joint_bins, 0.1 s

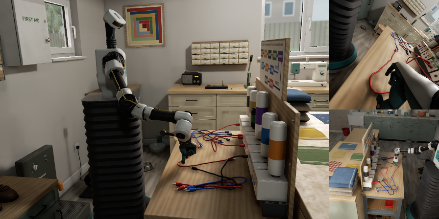R joints 18 47 58 81 -87 -95, 376 -506 27, 0 0 -100, 36 93 0, 38, tips 15 10 114, 15 84 115, 6 44 74, -10 40 66, -21 39 60. Torso joints 425. Base. Camera 200 -1805 593, 6 97 -22, 100 -7 -4

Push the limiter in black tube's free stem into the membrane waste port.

129 129 130 129 126 131 103 128 128 128 128 128 128 128 128 128 128 128 128 128 128 128 128 128 128 128
